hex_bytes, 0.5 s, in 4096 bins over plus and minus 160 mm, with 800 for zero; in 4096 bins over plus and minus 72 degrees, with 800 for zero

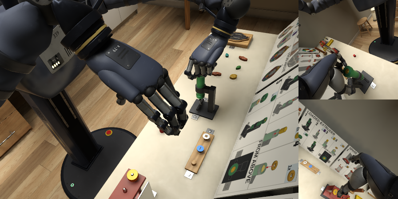R -44 295 262, 0 100 0, 89 0 -45, 96, tips 15 -12 123, 21 106 124, 4 106 125, -13 107 122, -28 104 102. L 94 502 564, 0 100 0, 82 0 57, 27, tips 17 -18 107, 16 -75 108, 7 -44 67, -10 -41 58, -22 -40 54. Camera 1489, -11 72 69, 99 15 0

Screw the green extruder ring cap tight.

8048008008008007FF0008008008008008008008008008008008008008008008008028067FD7FF8005C8BAC8037F27FF800800800800802842802808828806809838
